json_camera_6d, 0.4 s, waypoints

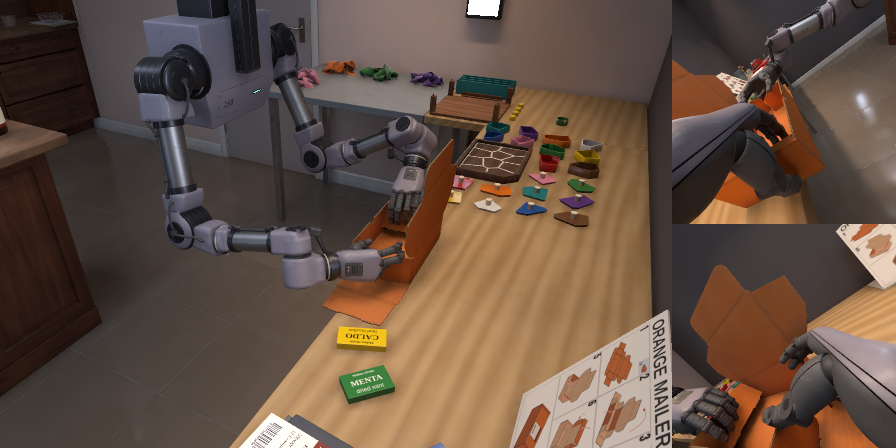R 112 52 1173, 53 -28 80, 85 16 -51, 65, tips 15 7 125, 24 86 125, 5 87 125, -11 40 66, -27 38 59. L 175 -23 1372, -5 93 37, 38 -32 87, 53, tips 15 -17 124, 24 -84 125, 5 -86 125, -14 -83 122, -35 -79 109. Base. Camera 1551, 0 -86 -51
{"right": {"position": [0.112, 0.052, 1.173], "rotation": [-0.012, -0.948, -0.319, 0.845, 0.161, -0.510], "gripper": 0.065, "thumb": [0.015, 0.007, 0.125], "index": [0.024, 0.086, 0.125], "middle": [0.005, 0.087, 0.125], "ring": [-0.011, 0.040, 0.066], "little": [-0.027, 0.038, 0.059]}, "left": {"position": [0.175, -0.023, 1.372], "rotation": [-0.925, -0.185, 0.332, 0.376, -0.322, 0.869], "gripper": 0.053, "thumb": [0.015, -0.017, 0.124], "index": [0.024, -0.084, 0.125], "middle": [0.005, -0.086, 0.125], "ring": [-0.014, -0.083, 0.122], "little": [-0.035, -0.079, 0.109]}, "base": [0.000, 0.000, 0.000]}

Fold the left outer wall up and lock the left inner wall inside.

{"right": {"position": [0.110, 0.058, 1.178], "rotation": [-0.019, -0.949, -0.315, 0.844, 0.154, -0.514], "gripper": 0.065, "thumb": [0.004, 0.007, 0.123], "index": [0.024, 0.087, 0.125], "middle": [0.005, 0.087, 0.126], "ring": [-0.011, 0.040, 0.066], "little": [-0.027, 0.038, 0.059]}, "left": {"position": [0.175, -0.004, 1.384], "rotation": [-0.898, -0.220, 0.381, 0.439, -0.399, 0.805], "gripper": 0.049, "thumb": [0.015, -0.022, 0.125], "index": [0.024, -0.084, 0.125], "middle": [0.005, -0.086, 0.125], "ring": [-0.014, -0.082, 0.122], "little": [-0.034, -0.076, 0.109]}, "base": [0.000, 0.000, 0.000]}
